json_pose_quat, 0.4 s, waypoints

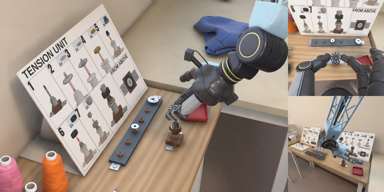R 613 -76 119, 63 -15 -76, -23 -97 1, 30, tips 0 -28 176, 30 107 170, 0 25 178, -30 107 170. Camera 532 808 778, 15 -80 -58, -98 -20 2
{"arm": {"position": [0.613, -0.076, 0.119], "rotation": [0.042, 0.933, -0.106, 0.342], "gripper": 0.030, "thumb": [0.000, -0.028, 0.176], "index": [0.030, 0.107, 0.170], "middle": [0.000, 0.025, 0.178], "ring": [-0.030, 0.107, 0.170]}}

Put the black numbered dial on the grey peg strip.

{"arm": {"position": [0.682, -0.022, 0.101], "gripper": 0.015, "thumb": [0.000, -0.024, 0.175], "index": [0.030, 0.105, 0.171], "middle": [0.000, 0.019, 0.177], "ring": [-0.030, 0.106, 0.170]}}
